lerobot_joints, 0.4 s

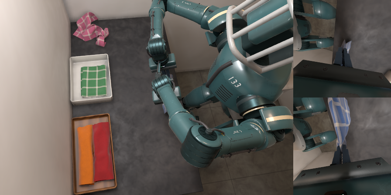R joints 75 47 -76 128 102 -97 -4, 282 -137 152, -31 8 -95, 95 -6 -31, 4. L joints 119 11 -121 112 -48 59 162, 293 7 152, -30 -3 -95, 95 -7 -30, 4. Torso joints 324. Camera 511 372 1063, -12 -40 -91, -99 15 6
{"right_j1.pos": 75.0, "right_j2.pos": 46.6, "right_j3.pos": -75.7, "right_j4.pos": 127.7, "right_j5.pos": 102.3, "right_j6.pos": -97.3, "right_j7.pos": -3.9, "right_grip.pos": 4, "left_j1.pos": 119.2, "left_j2.pos": 11.2, "left_j3.pos": -121.0, "left_j4.pos": 112.0, "left_j5.pos": -48.3, "left_j6.pos": 59.4, "left_j7.pos": 162.4, "left_grip.pos": 3, "t1.pos": 324.5}

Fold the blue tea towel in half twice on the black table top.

{"right_j1.pos": 73.8, "right_j2.pos": 47.0, "right_j3.pos": -75.6, "right_j4.pos": 129.3, "right_j5.pos": 105.1, "right_j6.pos": -97.2, "right_j7.pos": -3.3, "right_grip.pos": 0, "left_j1.pos": 118.6, "left_j2.pos": 11.2, "left_j3.pos": -120.6, "left_j4.pos": 114.5, "left_j5.pos": -46.6, "left_j6.pos": 58.5, "left_j7.pos": 164.2, "left_grip.pos": 3, "t1.pos": 324.5}
